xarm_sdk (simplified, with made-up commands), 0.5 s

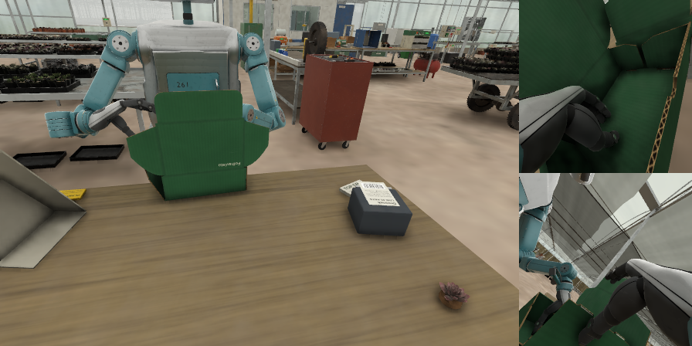R 467 -148 1016, 16 85 -51, 9 50 86, 96, tips 16 -12 123, 21 104 125, 4 107 125. L 490 47 837, -5 -13 -99, -87 49 -2, 29, tips 16 -27 123, 21 -71 125, 4 -70 124. Base. Camera 1249 -22 1287, -84 23 -49, 24 97 3
right.set_servo_cartesian([466.9, -147.6, 1016.3, 120.4, 0.2, 169.2])
right.set_gripper_position(850)
right.move_thumb(15.6, -12.3, 123.0)
right.move_index(21.0, 104.4, 124.7)
right.move_middle(4.0, 106.6, 125.5)
left.set_servo_cartesian([490.1, 47.1, 837.1, -179.1, -7.9, -119.6])
left.set_gripper_position(255)
left.move_thumb(16.0, -26.7, 123.5)
left.move_index(20.8, -71.4, 125.1)
left.move_middle(4.1, -69.6, 123.6)
base.move(0.0, 0.0, 0.0)

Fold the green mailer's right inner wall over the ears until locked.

right.set_servo_cartesian([465.7, -46.4, 1012.7, 129.2, 0.2, 172.4])
right.move_thumb(15.5, -9.8, 124.3)
right.move_index(21.0, 105.6, 123.8)
right.move_middle(4.1, 106.0, 125.2)
left.set_servo_cartesian([487.1, 48.4, 828.1, -180.1, -8.2, -119.5])
left.set_gripper_position(309)
left.move_thumb(15.0, -22.7, 124.0)
left.move_index(20.8, -71.5, 125.1)
left.move_middle(4.0, -72.3, 125.4)
base.move(0.1, 0.0, 0.0)
